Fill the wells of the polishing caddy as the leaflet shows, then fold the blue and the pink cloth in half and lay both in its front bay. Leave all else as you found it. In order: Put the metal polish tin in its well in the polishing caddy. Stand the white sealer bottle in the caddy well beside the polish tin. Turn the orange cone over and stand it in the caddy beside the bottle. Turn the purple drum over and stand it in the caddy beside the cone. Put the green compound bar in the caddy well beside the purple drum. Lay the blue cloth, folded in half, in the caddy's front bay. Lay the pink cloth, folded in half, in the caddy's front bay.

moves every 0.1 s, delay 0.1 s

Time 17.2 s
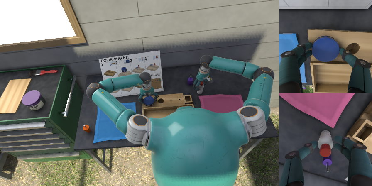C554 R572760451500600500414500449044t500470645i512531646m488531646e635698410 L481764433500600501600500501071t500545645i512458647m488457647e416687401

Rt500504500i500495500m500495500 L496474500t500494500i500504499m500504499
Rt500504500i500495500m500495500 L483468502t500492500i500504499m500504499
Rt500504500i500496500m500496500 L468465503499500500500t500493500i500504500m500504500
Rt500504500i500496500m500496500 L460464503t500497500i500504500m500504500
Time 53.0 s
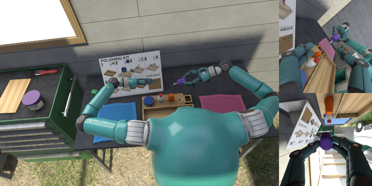C554 R541724438408540501499500400027t500478645i512522646m488522647e649722388 L486727443595527514530427439061t500540645i512461647m488461647e399711367

R496508497500500481500 L451509508495499518500
R495508497500500481500 L452509508495499518500
R495508498500500481500 L452509508495499518500
R495509498499499481500e485476523 L451509508495499518500
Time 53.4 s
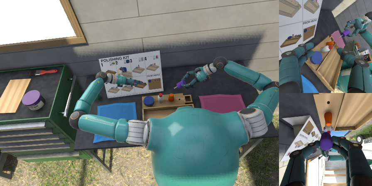C554 R539728436421561501499500400027t500478645i512522646m488522647e647711396 L467731446586549513547432444061t500540645i512461647m488461647e395698366

R495509497499499481500 L451509508495498518500
R495508497500500481500t500509497m500491497 L452509508495498519500
R495509497500500480500 L453510508495498519500
R494508497500499481500 L452510508496498518500
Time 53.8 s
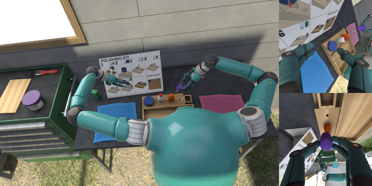C554 R538733435444583500500500400027t500478645i512522646m488522647e639702406 L442736449567573510568445452061t500540645i512461647m488461647e396691369

R494509497500499481500 L452510508496498518500
R494509497500500481500 L452510508496498519500
R494509497500500481500 L453509508496498519500
R494509497500500481500 L453510508497497518500
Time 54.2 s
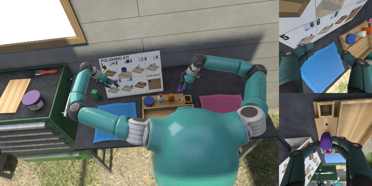C554 R536737434470595500500500400027t500478645i512522646m488522647e627696415 L421740452545589507582462457061t500540645i512461647m488461647e397688373

R495510497500500481500 L452510509497497518500
R495510498500500484500 L452510509497497519500
R496511498500500487500 L453510508497497519500
R498514498499500493500 L456510508497498518500
